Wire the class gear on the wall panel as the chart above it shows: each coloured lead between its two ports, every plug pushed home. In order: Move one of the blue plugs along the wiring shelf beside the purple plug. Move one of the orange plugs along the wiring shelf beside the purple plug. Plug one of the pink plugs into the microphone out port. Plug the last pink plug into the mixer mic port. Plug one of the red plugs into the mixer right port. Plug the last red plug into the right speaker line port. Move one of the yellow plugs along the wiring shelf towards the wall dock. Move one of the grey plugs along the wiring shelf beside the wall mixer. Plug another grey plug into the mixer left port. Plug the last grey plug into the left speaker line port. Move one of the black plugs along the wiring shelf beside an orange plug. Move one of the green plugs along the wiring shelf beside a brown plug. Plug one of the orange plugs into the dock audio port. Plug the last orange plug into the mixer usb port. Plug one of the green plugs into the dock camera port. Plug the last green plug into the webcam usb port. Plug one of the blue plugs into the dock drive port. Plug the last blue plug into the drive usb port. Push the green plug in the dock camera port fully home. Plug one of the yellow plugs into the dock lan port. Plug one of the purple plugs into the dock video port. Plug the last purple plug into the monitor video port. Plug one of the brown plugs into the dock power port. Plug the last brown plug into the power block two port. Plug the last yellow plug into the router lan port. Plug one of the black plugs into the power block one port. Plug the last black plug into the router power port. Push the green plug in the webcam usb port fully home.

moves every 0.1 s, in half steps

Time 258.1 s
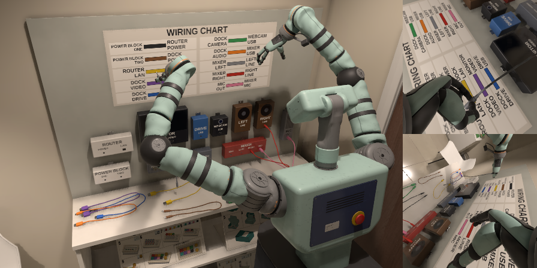C529 R574580553512585552402519492081t513490603i518589604m503590605e639586512 L461591522417541537459500409000t515470590i516453591m505462552e471611426

hold
hold
hold
hold
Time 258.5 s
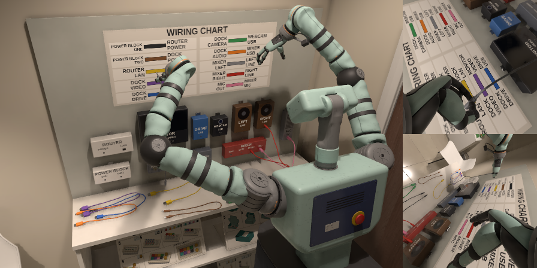C529 R574580553512585552402519492081t513490603i518589604m503590605e639586512 L461591522417541537459500409000t515470590i516453591m505462552e471611426

hold
hold
hold
hold
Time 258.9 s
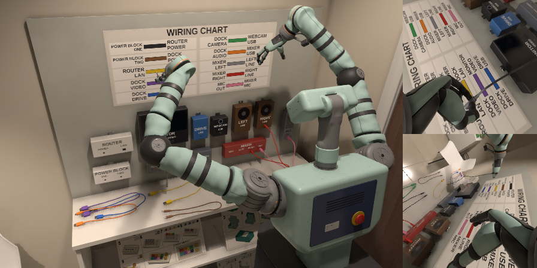C529 R574580553512585552402519492081t513490603i518589604m503590605e639586512 L461591522417541537459500409000t515470590i516453591m505462552e471611426

hold
hold
hold
hold
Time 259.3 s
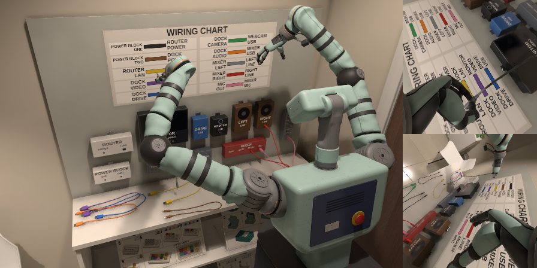C529 R574580553512585552402519492081t513490603i518589604m503590605e640586512 L461591522417541537459500409000t515470590i516453591m505462552e471611426

hold
hold
hold
hold
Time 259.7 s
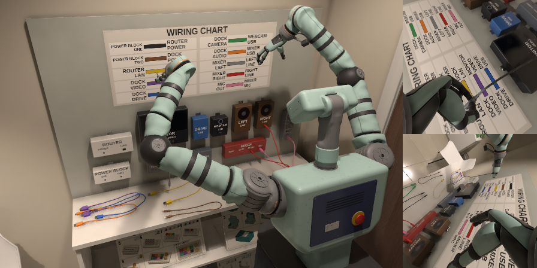C529 R574580553512585552402519492081t513490603i518589604m503590605e639586512 L461591522417541537459500409000t515470590i516453591m505462552e471611426

hold
hold
hold
hold
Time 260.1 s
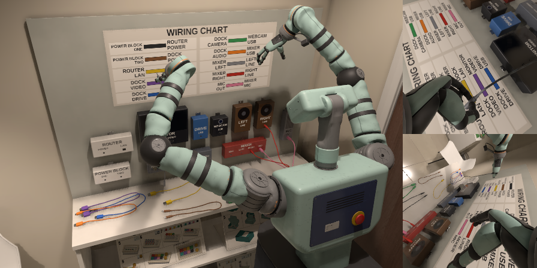C529 R574580553512585552402519492081t513490603i518589604m503590605e639586512 L461591522417541537459500409000t515470590i516453591m505462552e471611426

hold
hold
hold
hold
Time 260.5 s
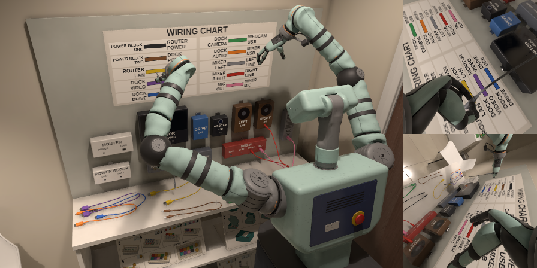C529 R574580553512585552402519492081t513490603i518589604m503590605e639586512 L461591522417541537459500409000t515470590i516453591m505462552e471611426

hold
hold
hold
hold
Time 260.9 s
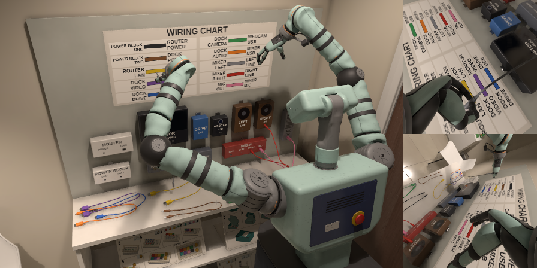C529 R574580553512585552402519492081t513490603i518589604m503590605e639586512 L461591522417541537459500409000t515470590i516453591m505462552e471611426

hold
L504512502
L506530505
L512544511500502500500
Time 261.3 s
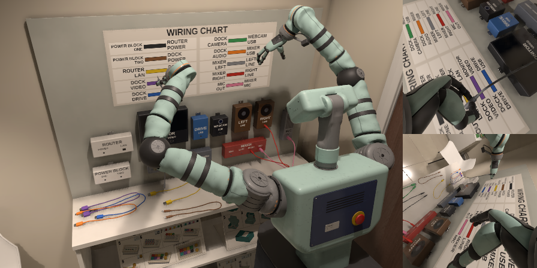C529 R574580553512585552402519492081t513490603i518589604m503590605e639586512 L461595522417541537459500409000t515470590i516453591m505462552e471612425

L529550517
L554546521499504498500t502492497i502510493
L577538524497506495500t502490496i503511492
L589534526497506495500t502488495i503513490
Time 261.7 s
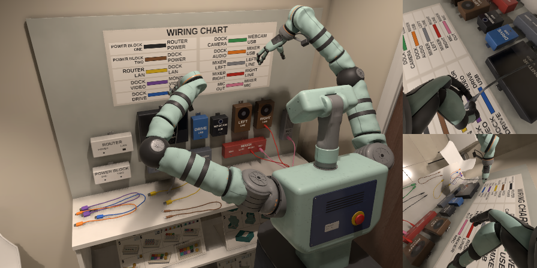C529 R574580553512585552402519492081t513490603i518589604m503590605e640586512 L471606527419543539456500410000t515470590i516453591m505462552e470614428

L589534526497508495500t502486493i503514489
L584538523497510495500t502484492i504516488
L580544520495510493500t502484491i504516487
L578548519495512493500t502486493i504515488e509500538
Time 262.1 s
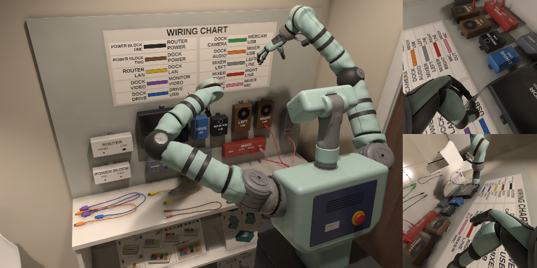C529 R574580553512585552402519492081t513490603i518589604m503590605e639586512 L492617534424547544450500413000t515469590i516453591m505462552e472614437

L577550517495514493500t502484492i504516487
L577550517494516492500
L577552517494516492500t502486493i504515488
L575554517494516492500t501488494i503514489
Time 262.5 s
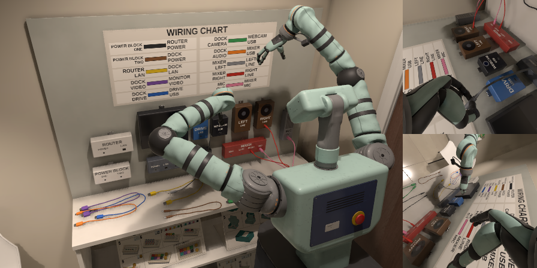C529 R574580553512585552402519492081t513490603i518589604m503590605e639586512 L509629538432553550440499420000t516469590i516453591m505462552e474615445

L573554515494516492500t500492497i502510493
L572556516494518492500t500495498i502509494
L571560515492520491500
L568560514492520491500t501492496i501510492
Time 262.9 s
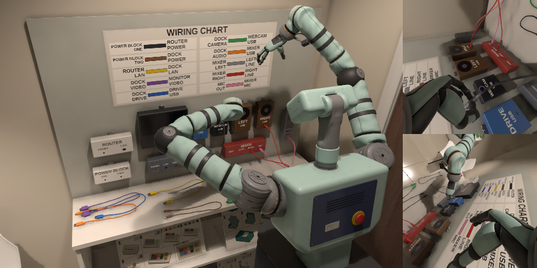C529 R574580553512585552402519492081t513490603i518589604m503590605e640586512 L525643542443560555430499429000t515470590i517453591m505462552e476619454

L566562515490520490500t501490495i501512491
L566564515489520491500t501488494i502513490
L563564515489520491500t502486493i503514489
L560564517489520491500t502485492i503516487e520534540
